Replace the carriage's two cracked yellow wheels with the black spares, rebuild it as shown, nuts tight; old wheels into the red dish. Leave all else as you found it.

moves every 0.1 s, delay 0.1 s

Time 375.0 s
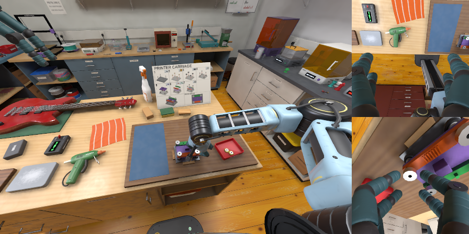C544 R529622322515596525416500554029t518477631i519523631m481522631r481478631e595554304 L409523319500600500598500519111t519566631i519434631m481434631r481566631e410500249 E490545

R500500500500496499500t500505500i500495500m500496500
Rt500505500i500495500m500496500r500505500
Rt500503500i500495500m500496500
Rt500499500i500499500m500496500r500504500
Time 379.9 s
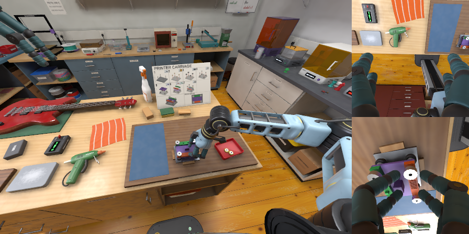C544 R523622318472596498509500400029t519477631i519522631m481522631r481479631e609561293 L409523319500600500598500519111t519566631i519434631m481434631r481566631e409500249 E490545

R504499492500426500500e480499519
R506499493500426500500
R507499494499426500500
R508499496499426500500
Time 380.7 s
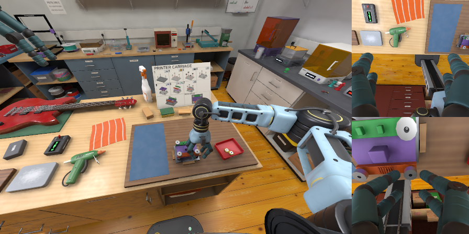C544 R527622315505596472598500519029t519477631i519522631m481522631r481478631e596561303 L409523319500600500598500519111t519566631i519434631m481434631r481566631e410500248 E490545

R506499505500426499500e484492510
R505499505500426499500e488494507
R504499506500426499500e491493505
R503499507500426499500e497492502
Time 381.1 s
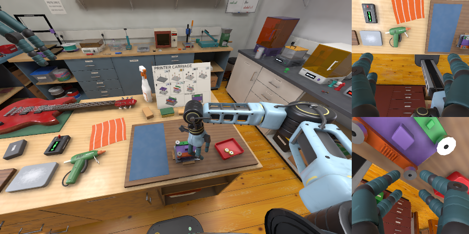C544 R530622317526596489542499591029t519477631i519522631m481522631r481478631e590558307 L409523319500600500598500519111t519566631i519434631m481434631r481566631e410500248 E490545

R501500507500426499500e501492500
R499499507500427499500e505489498
R497500507500427499500e511491495
R496502506500427499500
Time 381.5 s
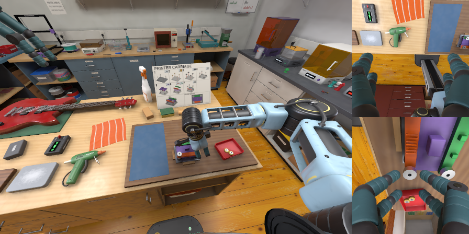C544 R530622320527596512460499592029t519477631i519522631m481522631r481478631e591555306 L409523319500600500598500519111t519566631i519434631m481434631r481566631e410500249 E490545

R496502504500439499500
R497501502500461499500
R499500500500481500500
hold
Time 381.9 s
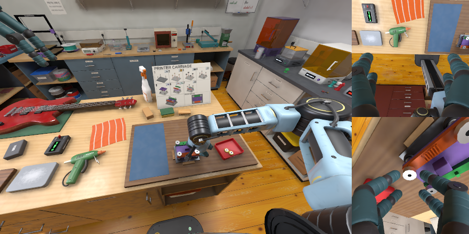C544 R529622322516595526415500553029t519477631i519522631m481522631r481478631e595554305 L409523319500600500598500519111t519566631i519434631m481434631r481566631e409500249 E490545

hold
R500500499
Rt500506500i500495500m500495500r500505500
R500500499499499500500t500510500
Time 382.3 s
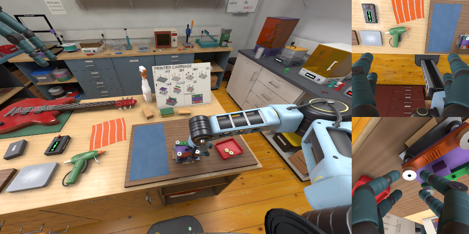C544 R529623322514595526412500548027t519478631i519521631m481521631r481479631e596554304 L409523319500600500598500519111t519566631i519434631m481434631r481566631e409500249 E490545

R501501499499497500500t500505500m500495500r500505500
Rt500500499i500495500m500495500r500505500
Rt500499499i500495500m500495500r500505500
R500500499t500504499i500497499m500497499r500503499
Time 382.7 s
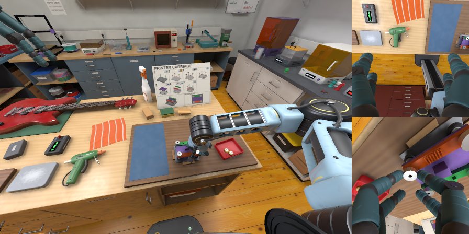C544 R529623322513596526411500546019t519482631i519517631m481516631r481484631e596554304 L409523319500600500598500519111t519566631i519434631m481434631r481566631e409500249 E490545

R500500499500503500500t500509498i500490496m500490496r500510496
R503500497500523500500t500514495i500482492m500484492r500516492
R504500495500546500500t500515494i500480491m500484492r500516492
R504500493500563500500i500479490
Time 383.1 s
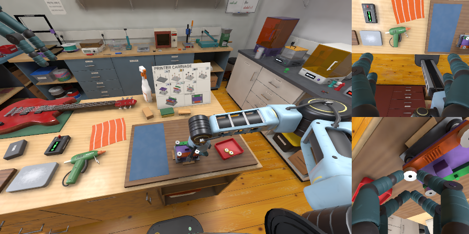C544 R529623322518596522423500563015t519485630i519516631m481506627r481494627e594555305 L409523319500600500598500519111t519566631i519434631m481434631r481566631e409500249 E490545

R504500492500571499500t500514495i500479491
R503500491500574499500
R501500491501574499500e491508504
R499500491501574499500e497508501
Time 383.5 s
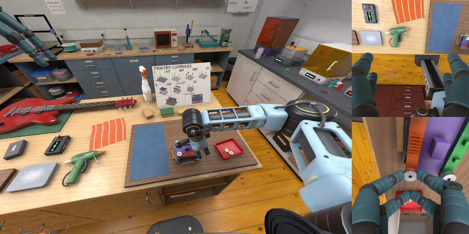C544 R531623319529596504483501599015t519485630i519515631m481506627r481494627e590558307 L409523319500600500598500519111t519566631i519434631m481434631r481566631e409500248 E490545

R498500491501575500500e500506499
R496500492500575500500
R495500493500575500500
R494500494500575500500
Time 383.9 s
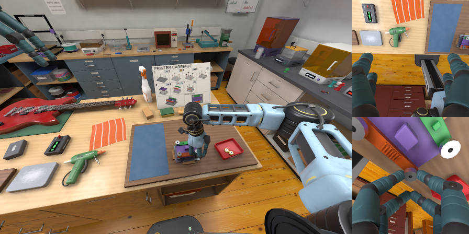C544 R530623316521596479570500571015t518485631i519516631m481506627r481494627e591560306 L409523319500600500598500519111t519566631i519434631m481434631r481566631e409500249 E490545

R493500496500574500500
R492500498500574500500
R492500499500575500500
R492500501500575500500e524500483
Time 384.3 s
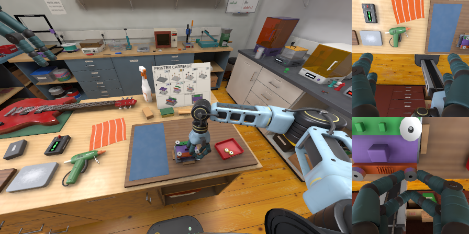C544 R527623314501596471600500505015t518485630i519516631m481506627r481494627e596562303 L409523319500600500598500519111t519566631i519434631m481434631r481566631e409500249 E490545

R493500502500575500500e524497482
R494500504499575500500
R495500505499575500500
R496500506500575501500
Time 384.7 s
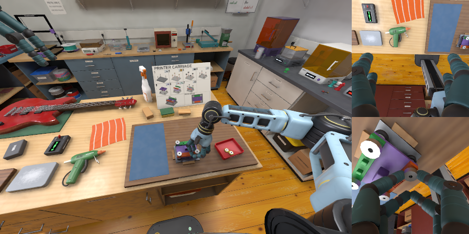C544 R524623316480596480570500428015t518485631i519516631m481506627r481494627e604561297 L409523319500600500598500519111t519566631i519434631m481434631r481566631e410500249 E490545

R498500507500574501500
R499500507500574501500
R501500507500574501500
R503500506500575501500e500501499
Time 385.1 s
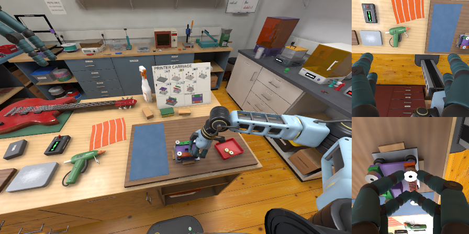C544 R523623319472596505482500402015t518485631i519516631m481506627r481494627e610562292 L409523319500600500598500519111t519566631i519434631m481434631r481566631e409500249 E490545

R504500506500575501500
R505500505500575500500
R506500504501571500500
R505500502501552500500
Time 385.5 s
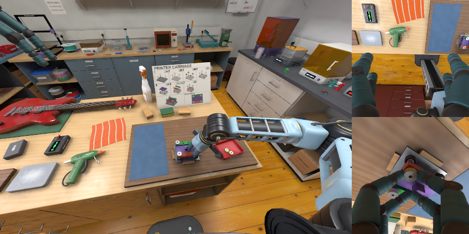C544 R525623322485596524415500447015t518485631i519516631m481506627r481494627e608563294 L409523319500600500598500519111t519566631i519434631m481434631r481566631e409500249 E490545

hold
hold
R500500499
R500500499500501500500
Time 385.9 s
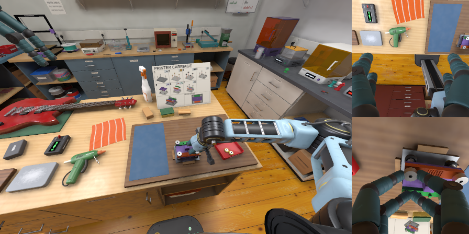C544 R526623322492596528405500470015t518485631i519516631m481506627r481494627e606565295 L409523319500600500598500519111t519566631i519434631m481434631r481566631e409500249 E490545

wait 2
R499499499500498500500t500507498i500489496m500495498r500505498
R499498499500493500500t500501500i500501500m500499500r500499500
R497497498500474500500t500498500i500502500m500502500r500498500
R495496496500452500500t500496500i500504500m500504500r500496500e513490490
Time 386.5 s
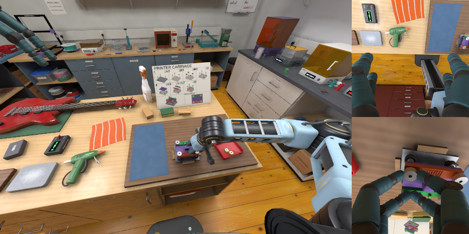C544 R525623322491596527405500468016t519484631i519516631m481506627r481493627e606564295 L409523319500600500598500519111t519566631i519434631m481434631r481566631e409500249 E490545

R495496495500437500500t500494499i500506499m500509501r500491501e513489489
R495498494500430501500t500494500i500505500m500511503r500489503e510490491
R496499493500428501500t500497500i500503500m500510503r500490503
R498499492500426501500m500508502r500493502
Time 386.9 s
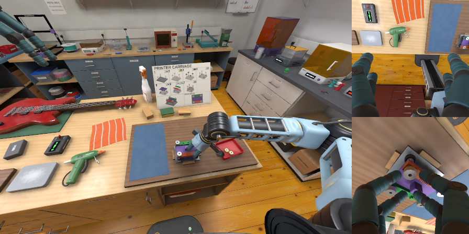C544 R524622321478596516441500420028t519478631i519522631m481514629r481486629e610562292 L409523319500600500598500519111t519566631i519434631m481434631r481566631e409500249 E490545

R499499492500426501500
R500499491500426502500r500497500
R502499491500426502500r500498500
R503499491500426501500
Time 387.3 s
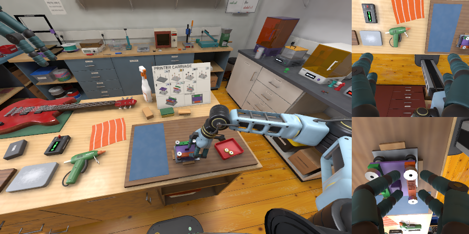C544 R523622318473596494520499402030t519477631i519523631m481521631r481479631e609561293 L409523319500600500598500519111t519566631i519434631m481434631r481566631e409500249 E490545

R505499493500426501500m500501500e478499520
R506499494500426500500
R507499495500426500500
R508499497500426500500
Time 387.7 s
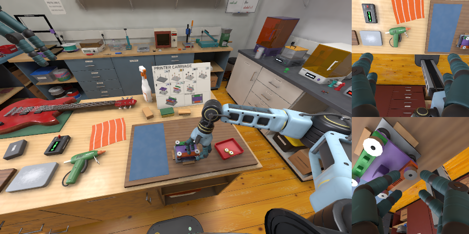C544 R525622315488596474591500458030t519477631i519523631m481522631r481478631e601561300 L409523319500600500598500519111t519566631i519434631m481434631r481566631e409500249 E490545

R509499499499426500500
R509499500499426500500
R508499502500426500500
R507499503500426500500e482492511
